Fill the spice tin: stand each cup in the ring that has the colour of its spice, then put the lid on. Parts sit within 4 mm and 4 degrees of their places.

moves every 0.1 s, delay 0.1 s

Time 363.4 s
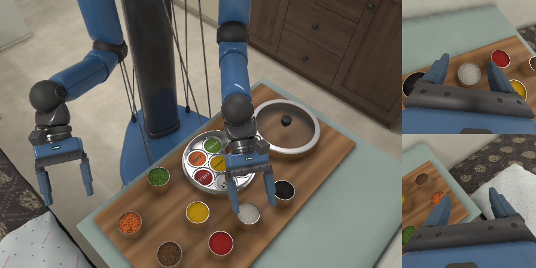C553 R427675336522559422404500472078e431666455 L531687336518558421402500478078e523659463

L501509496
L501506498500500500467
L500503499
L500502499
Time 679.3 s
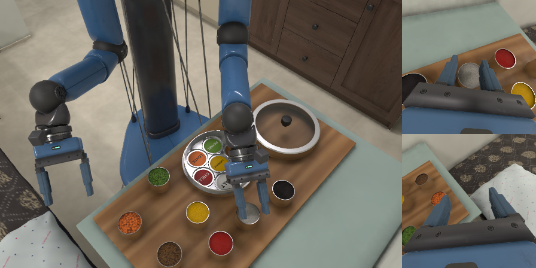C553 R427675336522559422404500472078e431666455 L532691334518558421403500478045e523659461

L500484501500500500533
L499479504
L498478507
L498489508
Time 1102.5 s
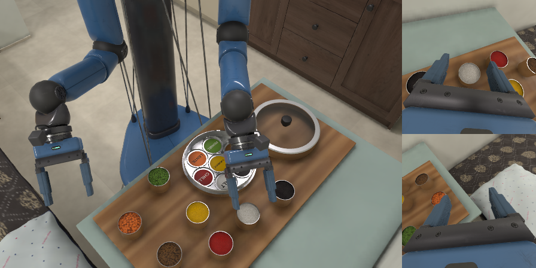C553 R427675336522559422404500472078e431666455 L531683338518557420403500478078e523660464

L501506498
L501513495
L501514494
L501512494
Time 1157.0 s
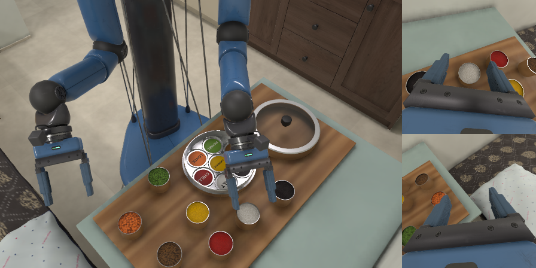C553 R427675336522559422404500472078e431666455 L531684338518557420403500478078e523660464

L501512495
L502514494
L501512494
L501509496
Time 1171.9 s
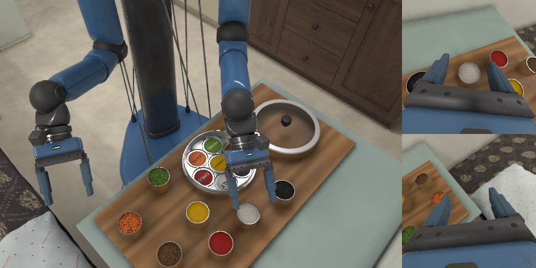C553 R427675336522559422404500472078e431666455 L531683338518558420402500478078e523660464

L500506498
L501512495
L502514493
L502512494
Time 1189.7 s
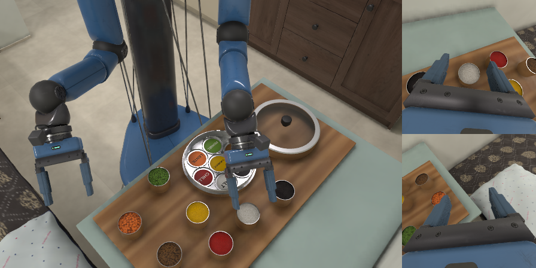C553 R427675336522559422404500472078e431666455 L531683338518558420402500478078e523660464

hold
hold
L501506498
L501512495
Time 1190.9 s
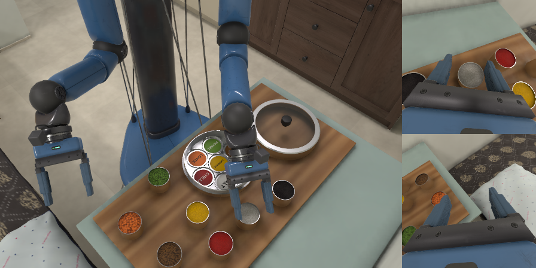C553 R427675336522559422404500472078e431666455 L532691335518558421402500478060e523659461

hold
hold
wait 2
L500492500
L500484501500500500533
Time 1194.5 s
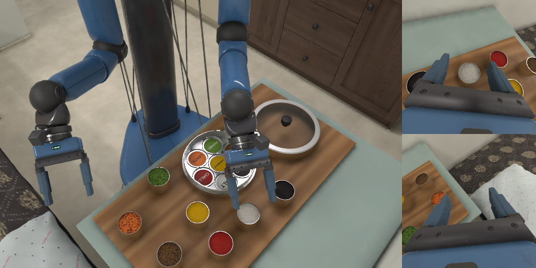C553 R427675336522559422404500472078e431666455 L531683338518558421402500478078e523660464

hold
hold
hold
L500506497
L501513495
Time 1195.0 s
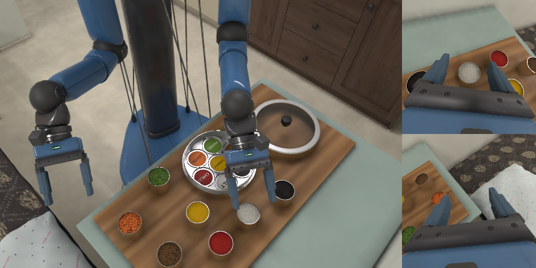C553 R427675336522559422404500472078e431666455 L531684338518558421402500478078e523660464

L502514494
L501512494
L500508496
L500506498499500500467
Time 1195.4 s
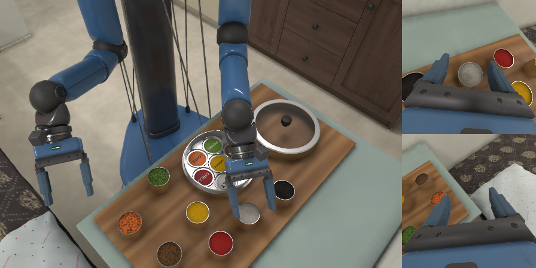C553 R427675336522559422404500472078e431666455 L532690335518558421402500478078e523659462

L500504499
L500502499
hold
hold
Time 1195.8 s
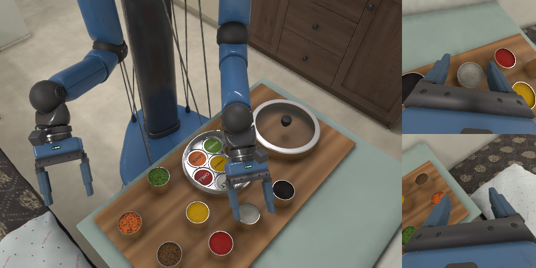C553 R427675336522559422404500472078e431666455 L532691334518557420402500478067e523659461

hold
hold
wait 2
L500492501
L500484501500500500533
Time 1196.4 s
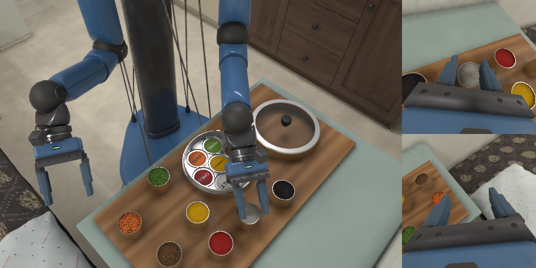C553 R427675336522559422404500472078e431666455 L532691335518557420402500478045e523659461

L499479504
L499478507
L499489508
L499501506
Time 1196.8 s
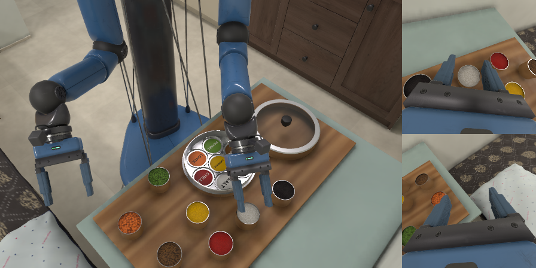C553 R427675336522559422404500472078e431666455 L531683336518557420402500478062e523659463

L499504503
hold
hold
hold
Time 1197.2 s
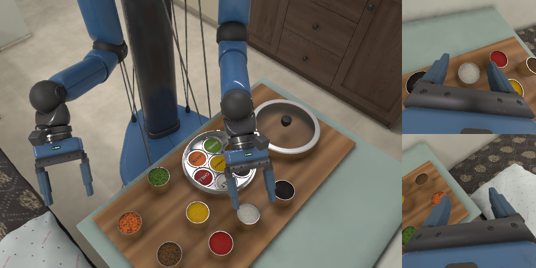C553 R427675336522559422404500472078e431666455 L531683338518557420402500478078e523660464

L501506498
L502513495
L502514494
L501512494
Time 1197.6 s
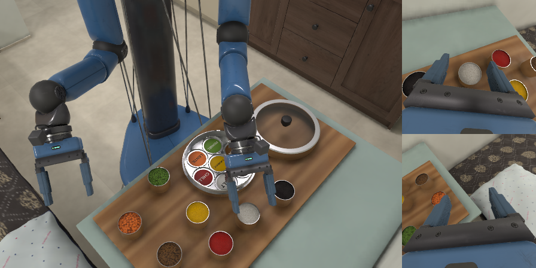C553 R427675336522559422404500472078e431666455 L532687336518557420403500478078e523660463

L500509496
L500506497500500500467
L500503499
L500502499
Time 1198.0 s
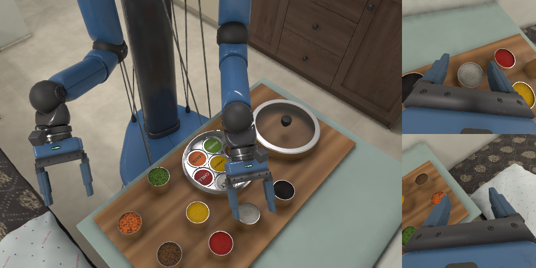C553 R427675336522559422404500472078e431666455 L532691335518557420403500478078e523659462

hold
hold
hold
hold
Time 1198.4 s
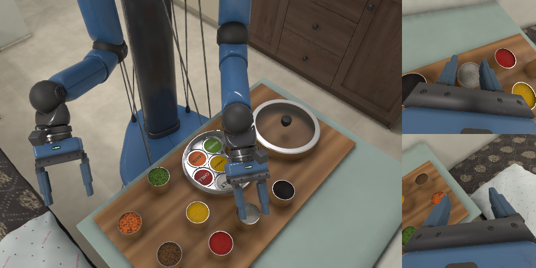C553 R427675336522559422404500472078e431666455 L532691334518557420402500478045e523659461

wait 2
L500492501
L500484501500500500533
L499478504
L498478507
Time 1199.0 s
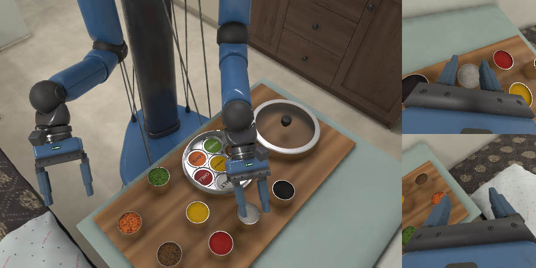C553 R427675336522559422404500472078e431666455 L532688335518557420402500478045e523659461

L498489508
L499501506
L500504504
L500502501
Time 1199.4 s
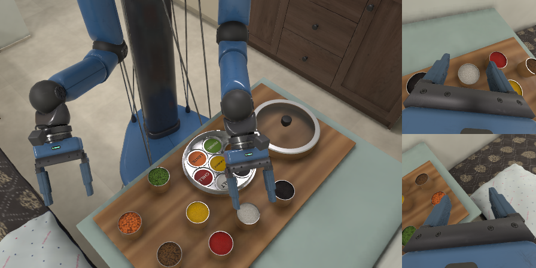C553 R427675336522559422404500472078e431666455 L531683338518557420402500478078e523660464

hold
hold
L501506498
L502512495
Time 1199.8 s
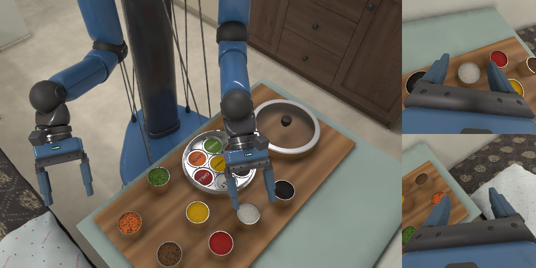C553 R427675336522559422404500472078e431666455 L531684338518557420402500478078e523660464

L502514494
L501513494
L500509495
L500505497500500500467
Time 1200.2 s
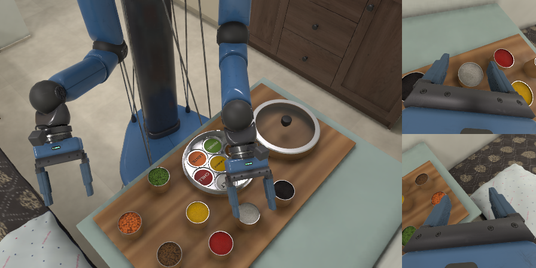C553 R427675336522559422404500472078e431666455 L532690335518558420402500478078e523659462

L500503499
L501502500
hold
L500500500
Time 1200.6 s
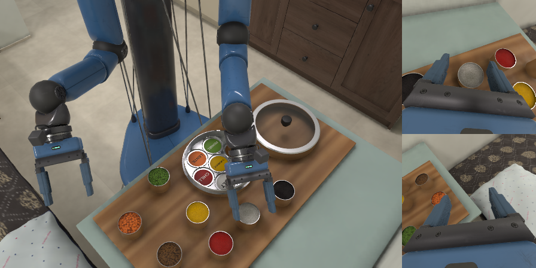C553 R427675336522559422404500472078e431666455 L532691335518558420403500478070e523659461

hold
hold
hold
hold
L500492500
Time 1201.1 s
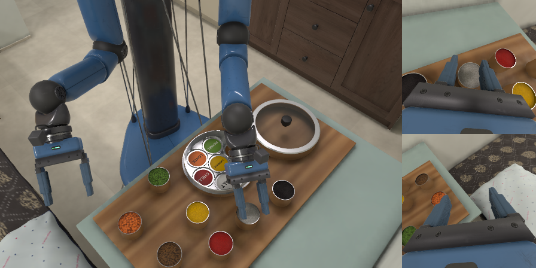C553 R427675336522559422404500472078e431666455 L532691335518558420402500478045e523659461

L500484501500500500533
L499478504
L498479508
L498489508
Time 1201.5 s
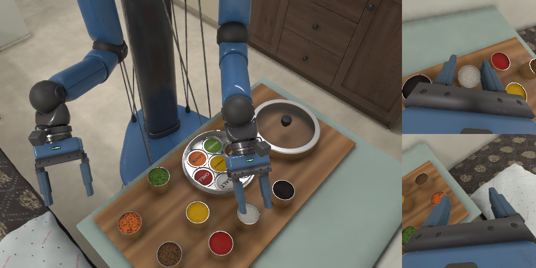C553 R427675336522559422404500472078e431666455 L532684336518557420402500478057e523659462

L499501506
L499504503
hold
hold
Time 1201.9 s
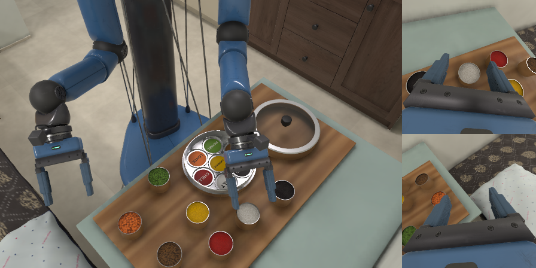C553 R427675336522559422404500472078e431666455 L531683338518558420402500478078e523660464

hold
L501506498
L502513495
L502514494
L502512494
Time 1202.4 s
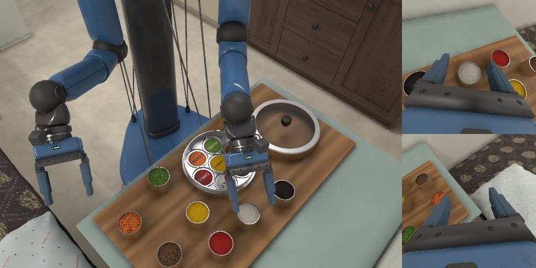C553 R427675336522559422404500472078e431666455 L531686337518558420403500478078e523659463

L501509496
L500506497500500500467
L500503499
L500501499
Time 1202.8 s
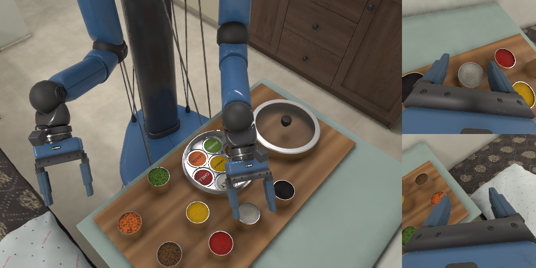C553 R427675336522559422404500472078e431666455 L532691335518558420403500478078e523659461

hold
L500500500
hold
hold
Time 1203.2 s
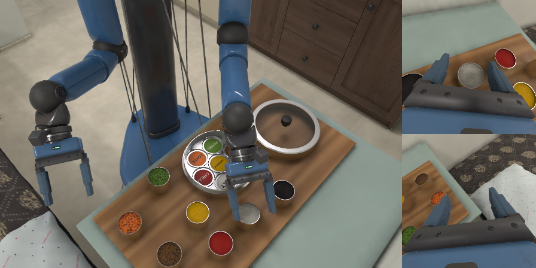C553 R427675336522559422404500472078e431666455 L532691334518558420403500478078e523659461

hold
hold
hold
L500492500
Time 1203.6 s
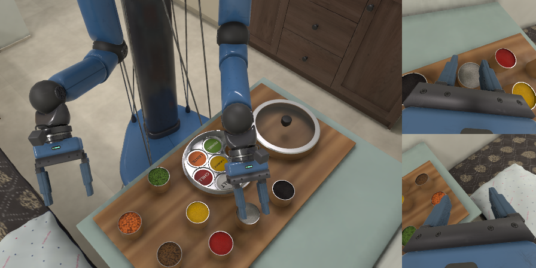C553 R427675336522559422404500472078e431666455 L532691335518558420403500478045e523659461

L500484501500500500533
L499478504
L498478508
L498489508
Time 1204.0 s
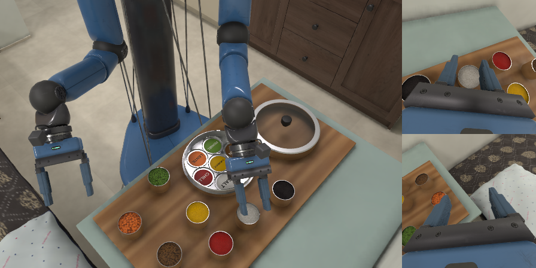C553 R427675336522559422404500472078e431666455 L532685335518558420403500478049e523659462

L498501506
L499504503
L500502501
hold
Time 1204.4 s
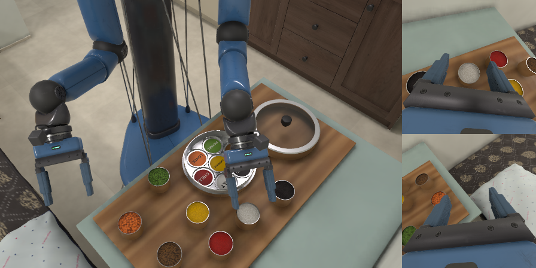C553 R427675336522559422404500472078e431666455 L531683338518558420402500478078e523660464

hold
L501506497
L502513495
L502514494
